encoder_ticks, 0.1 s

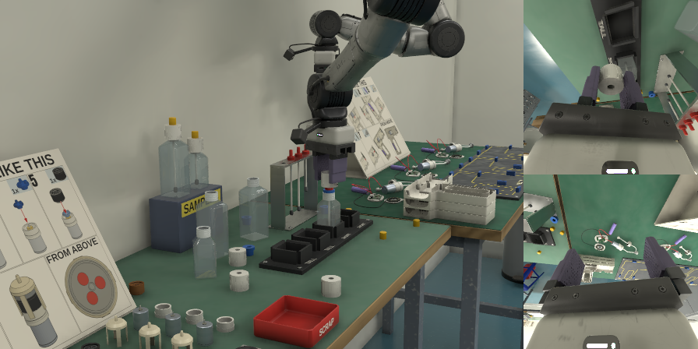R joints -29 10 -15 134 2 -103 18, 196 -193 281, 0 0 -100, 0 -100 0, 94. L joints -9 56 -58 113 20 -60 108, 153 299 156, -1 0 -100, 72 -70 -1, 33. Torso joints 671. Base. Camera 65 1759 479, 15 -96 -21, -99 -15 -2
1721,2167,1879,3570,2069,872,2258,94,1941,2684,1386,3336,2275,1361,3273,33,671,0,0,2048

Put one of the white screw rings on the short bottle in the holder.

1721,2167,1879,3570,2069,872,2258,94,1912,2603,1440,3376,2243,1253,3467,22,670,0,0,2048
